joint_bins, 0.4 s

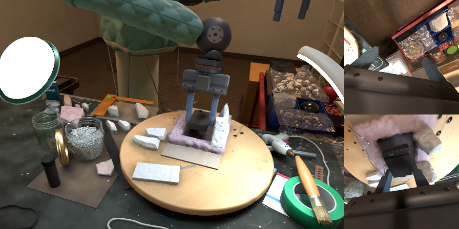R joints 104 35 -114 93 -99 78 -76, 895 -212 857, 22 -23 -95, 72 69 0, 49. L joints 108 47 -93 104 104 -97 58, 756 215 1070, 0 0 -100, 0 100 0, 110. Torso joints 544. Camera 1339 -539 1189, -75 42 -51, 47 88 3

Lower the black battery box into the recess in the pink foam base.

128 127 128 127 128 128 128 96 128 128 128 128 128 128 128 255 128
